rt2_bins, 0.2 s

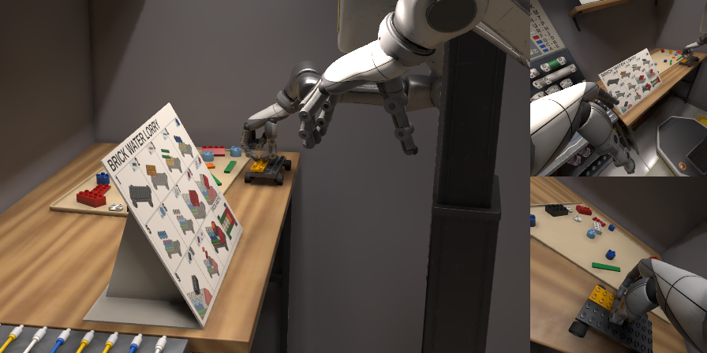R 391 -338 53, 0 2 -100, 100 6 0, 0, tips 18 40 122, 19 62 124, 7 47 80, -11 43 71. L 30 500 345, -7 -33 -94, -98 19 0, 104, tips 9 10 133, 25 -112 135, 6 -113 135, -11 -113 131. Base. Camera -87 1430 578, 24 -92 -30, -97 -26 2

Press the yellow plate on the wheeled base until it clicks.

0 128 128 127 124 129 129 255 128 130 128 129 126 128 128 128 128 128 128 128 128 128 128 128 128 128 0 128 128 128 128 128 128 128 128 128 128 128 128 128 128 128
